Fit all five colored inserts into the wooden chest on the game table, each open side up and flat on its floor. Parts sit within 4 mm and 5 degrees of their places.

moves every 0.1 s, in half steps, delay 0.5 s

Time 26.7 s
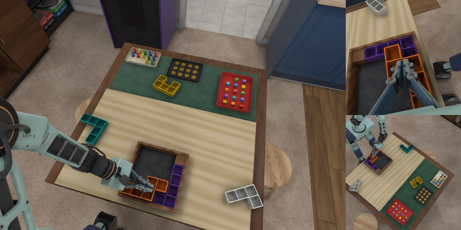C560 R480702280563576483474500404002e433562276

R501524496
R501522496
R499516498
R499510498500500500516
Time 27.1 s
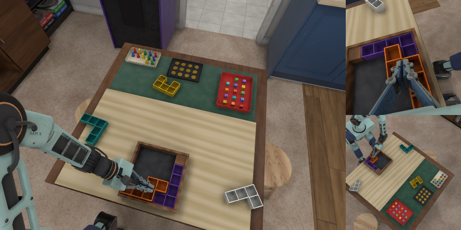C560 R481705280563576482474499404002e433565279

hold
hold
hold
hold
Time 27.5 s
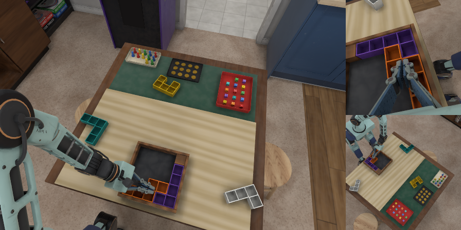C560 R481710279563576482474500404002e432569284

hold
R498482501
R497460503500498500500
R484442517500490500500
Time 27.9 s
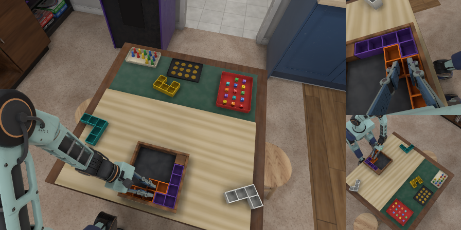C560 R481711279563576482473500404022e431570285

R468438534499480498500
R452454549499472498500
R442474558499468498500
R439490563499466498500
R439498561499464498500
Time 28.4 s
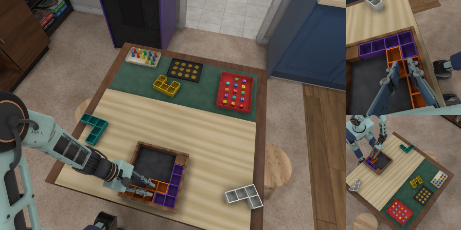C560 R480705280563576483475500403022e432566281

R439500561499464498500
R439500563502464499500
R439500561502464499500
R441500561502464499500
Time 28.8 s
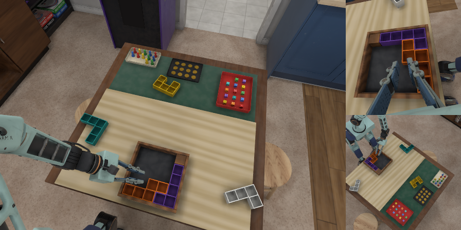C560 R468697293566575499499500400022e426559272

R439500561502464499500
R439500561500464500500
R439500561500464500500
R441500561502464499500
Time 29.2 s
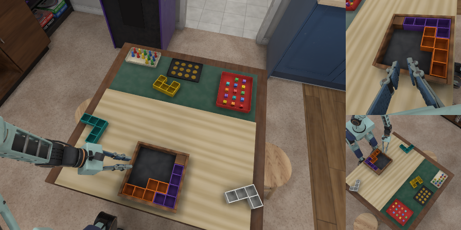C560 R456697305565575515523500403022e421559272

R439498561502464499500
R439498561502464499500
R438500559502464499500
R437500562502464499500
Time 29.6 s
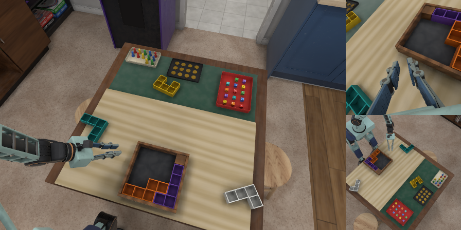C560 R443697318559574532548499412022e416561272

R439500561502464499500
R440500559502464501500
R442506558502466501500
R448512552502468499500
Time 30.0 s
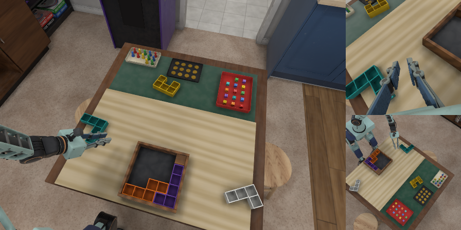C560 R428697333547574548572499431022e413563274

R462520540502476499500
R474522524501484502500
R487514512501492502500
hold
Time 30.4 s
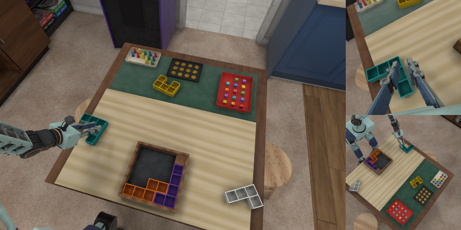C560 R416697345535573559586500449022e411565275

hold
hold
hold
R507518509
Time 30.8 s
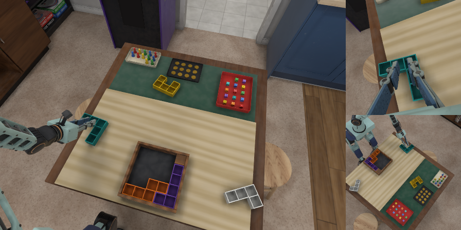C560 R408701352526573564593499463022e410569279

R511536518
R513548523
R509546524
R507540519
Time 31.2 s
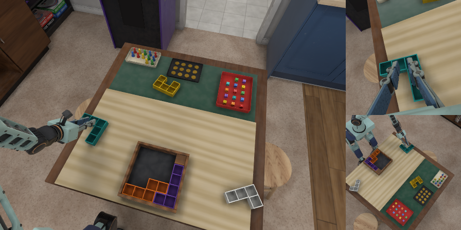C560 R408701353525573564593500464022e410570279

R506528513
R502512506
hold
R500500500
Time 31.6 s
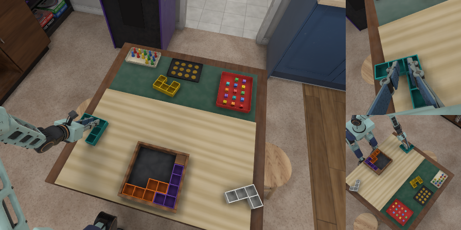C560 R410710357525573564593500464022e410577286

hold
R500500500500500500478
hold
hold
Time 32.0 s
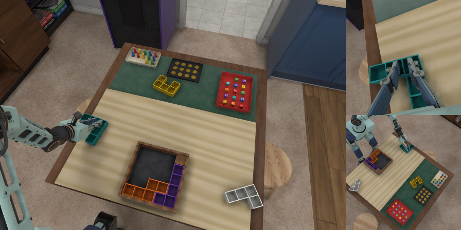C560 R411714359525573564593500464022e410581288

hold
hold
hold
R500496500
R500480500
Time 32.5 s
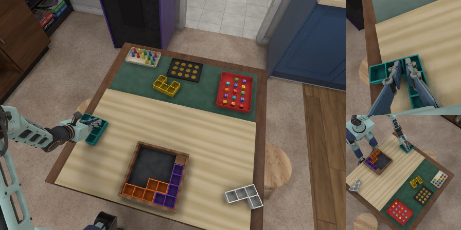C560 R411714359525573564593500464003e411581288

R503460497500502500500
R517438487500508500500
R531426479500516500500
R551434467500526500500
R566454456500532500500
